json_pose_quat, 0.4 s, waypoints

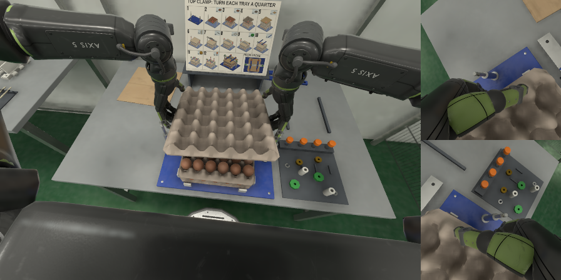R 424 -104 1021, 7 56 -83, -4 -83 -56, 23, tips 80 53 99, 21 91 124, 4 91 125, -12 90 122, -68 93 98. L 424 117 1020, 7 -59 -81, 3 -81 59, 22, tips 82 -54 97, 21 -91 125, 4 -91 125, -13 -90 122, -52 -83 107. Base. Camera 91 7 1412, 50 5 -86, 10 -99 0
{"right": {"position": [0.424, -0.104, 1.021], "rotation": [0.291, -0.956, 0.028, -0.027], "gripper": 0.023, "thumb": [0.080, 0.053, 0.099], "index": [0.021, 0.091, 0.124], "middle": [0.004, 0.091, 0.125], "ring": [-0.012, 0.090, 0.122], "little": [-0.068, 0.093, 0.098]}, "left": {"position": [0.424, 0.117, 1.020], "rotation": [0.311, 0.950, 0.025, 0.026], "gripper": 0.022, "thumb": [0.082, -0.054, 0.097], "index": [0.021, -0.091, 0.125], "middle": [0.004, -0.091, 0.125], "ring": [-0.013, -0.090, 0.122], "little": [-0.052, -0.083, 0.107]}, "base": [0.000, 0.000, 0.000]}

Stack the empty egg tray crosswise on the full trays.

{"right": {"position": [0.426, -0.103, 0.981], "rotation": [0.287, -0.956, 0.027, -0.053], "gripper": 0.024, "thumb": [0.081, 0.053, 0.099], "index": [0.021, 0.092, 0.125], "middle": [0.004, 0.090, 0.126], "ring": [-0.012, 0.089, 0.122], "little": [-0.069, 0.094, 0.097]}, "left": {"position": [0.429, 0.117, 0.978], "rotation": [0.316, 0.948, 0.010, 0.047], "gripper": 0.021, "thumb": [0.083, -0.054, 0.097], "index": [0.021, -0.090, 0.125]}}
